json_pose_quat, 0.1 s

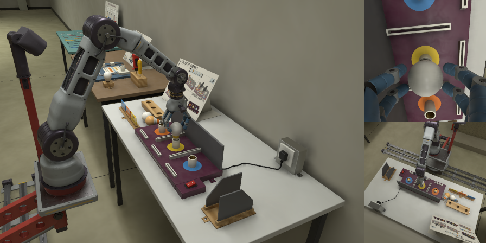R 815 64 143, 0 0 -100, -100 6 0, 57, tips 19 -37 146, 18 37 146, -18 37 146, -18 -37 146. Camera 277 -1055 807, 40 79 -46, 90 -44 2
{"arm": {"position": [0.815, 0.064, 0.143], "rotation": [0.001, -0.685, 0.728, -0.001], "gripper": 0.057, "thumb": [0.019, -0.037, 0.146], "index": [0.018, 0.037, 0.146], "middle": [-0.018, 0.037, 0.146], "ring": [-0.018, -0.037, 0.146]}}

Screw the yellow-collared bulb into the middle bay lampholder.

{"arm": {"position": [0.815, 0.064, 0.142], "rotation": [0.001, -0.684, 0.729, -0.001], "gripper": 0.049, "thumb": [0.019, -0.032, 0.146], "index": [0.018, 0.032, 0.146], "middle": [-0.018, 0.032, 0.146], "ring": [-0.018, -0.032, 0.146]}}
